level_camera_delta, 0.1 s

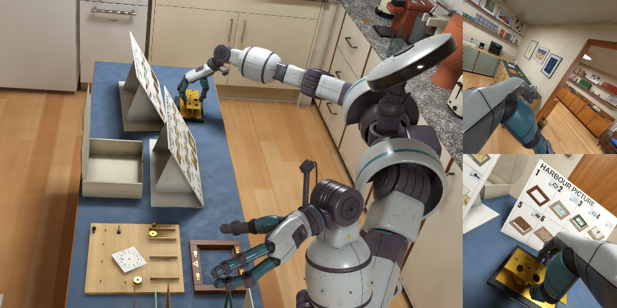R 23 1320 2231, -1 100 0, -100 -1 -9, 52, tips 21 21 153, 34 93 154, 9 93 154. L 106 787 777, -90 44 3, 9 11 99, 119, tips 21 14 152, 30 -130 154, 6 -130 154. Base. Camera 1396, 9 58 81, 99 -15 0

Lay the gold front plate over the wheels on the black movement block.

R500502500500500500485t502524496i499488498m500489497 L500500500 B500500500
